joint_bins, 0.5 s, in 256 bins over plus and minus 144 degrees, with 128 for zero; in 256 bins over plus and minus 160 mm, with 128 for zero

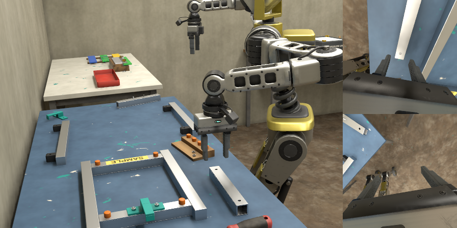R joints -26 116 29 98 113 -87 20, 404 -404 228, 0 0 -100, 0 -100 0, 110. L joints 90 130 -99 124 -95 83 -68, 159 509 74, 0 0 -100, 89 46 0, 50. Torso joints 421. Base. Camera -9 1534 533, 26 -92 -31, -96 -26 -5

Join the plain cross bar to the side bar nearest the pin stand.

128 128 128 128 128 128 128 255 128 126 119 124 124 120 127 115 127 128 128 128
